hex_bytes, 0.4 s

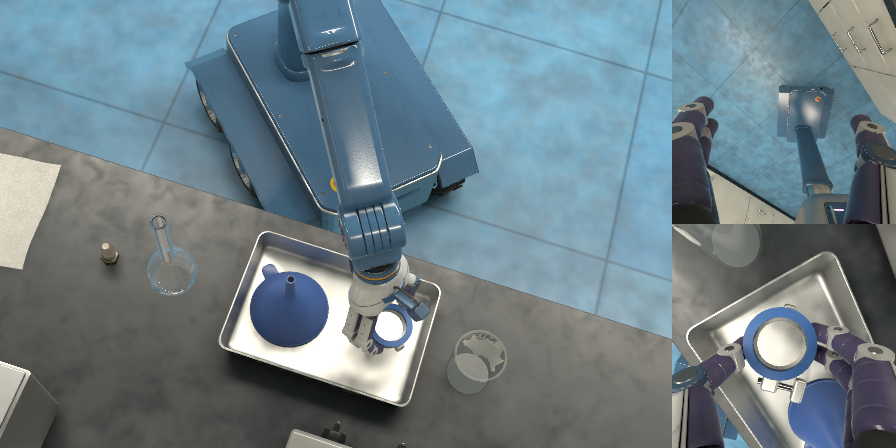R 144 1225 398, 17 96 -22, -69 -5 -73, 51, tips 0 -38 145, 12 29 146, -12 30 147. L 557 904 805, 0 100 0, -89 0 -46, 126, tips 0 75 145, 12 -74 147, -12 -74 147. Camera 1295, 6 91 41, 100 -6 0

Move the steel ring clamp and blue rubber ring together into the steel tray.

76E7E49E5800800800B6E800800800800800800800800800800800800800800800000800800800800800800800800800
